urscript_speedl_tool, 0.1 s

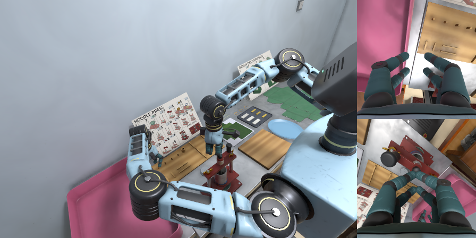R 56 551 464, -1 100 -2, -35 -2 -94, 0, tips 19 -7 131, 19 5 130, -19 5 131, -19 -7 131. L -241 657 507, 0 100 0, 70 0 72, 28, tips 18 22 131, 19 -22 131, -19 -23 131, -19 23 131. Base. Camera 832, -11 61 79, 98 17 0

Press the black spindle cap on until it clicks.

speedl(in_tool([0.001, 0.000, 0.013, 0.00, 0.00, 0.00]), a=5) # right
rq_move(254) # right
set_thumb([0.000, 0.000, 0.000]) # right
set_index([0.000, 0.000, 0.000]) # right
set_middle([0.000, 0.000, 0.000]) # right
set_ring([0.000, 0.000, 0.000]) # right
speedl(in_tool([0.000, 0.000, 0.000, 0.00, 0.00, 0.00]), a=5) # left
rq_move(190) # left
set_thumb([0.000, 0.000, 0.000]) # left
set_index([0.000, 0.000, 0.000]) # left
set_middle([0.000, 0.000, 0.000]) # left
set_ring([0.000, 0.000, 0.000]) # left
set_base([0.000, 0.000, 0.00])
